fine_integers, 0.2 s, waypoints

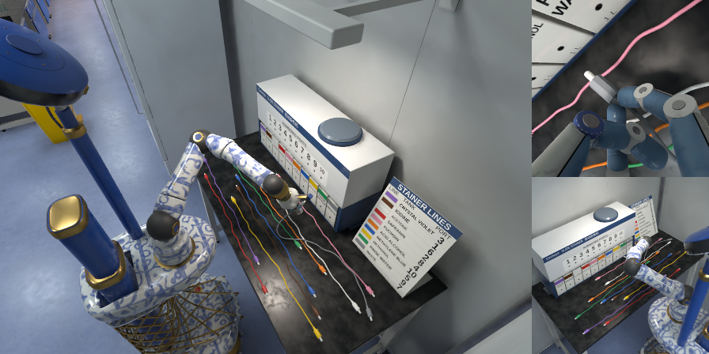R 581 -79 916, 50 8 -86, -81 -32 -50, 14, tips 0 28 100, 9 1 144, -9 1 144. Base. Camera 114 -739 1892, 31 64 -70, 88 -47 -3
58132,-7924,91601,-22259,15699,-5352,1435,0,2817,10024,861,88,14360,-866,84,14365,0,0,0

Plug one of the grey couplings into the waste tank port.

58985,-12720,91514,-21040,17307,-5186,0,0,2813,10027,-434,17,13680,440,7,13676,6,6,0
